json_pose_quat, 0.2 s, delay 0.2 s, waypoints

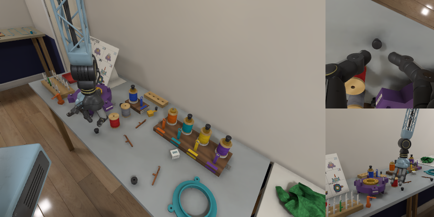R 511 -159 77, 4 6 -100, 56 82 7, 31, tips 0 -28 176, 30 123 159, 0 26 178, -30 125 157. Base. Camera -113 -321 645, 75 -22 -63, -22 -97 8
{"arm": {"position": [0.511, -0.159, 0.077], "rotation": [0.011, 0.295, 0.955, 0.033], "gripper": 0.031, "thumb": [0.000, -0.028, 0.176], "index": [0.030, 0.123, 0.159], "middle": [0.000, 0.026, 0.178], "ring": [-0.030, 0.125, 0.157]}, "base": [0.000, 0.000, 0.000]}

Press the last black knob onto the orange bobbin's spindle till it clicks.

{"arm": {"position": [0.506, -0.158, 0.047], "gripper": 0.030, "thumb": [0.000, -0.027, 0.175], "index": [0.030, 0.125, 0.157], "ring": [-0.030, 0.126, 0.156]}, "base": [0.000, 0.000, -0.001]}
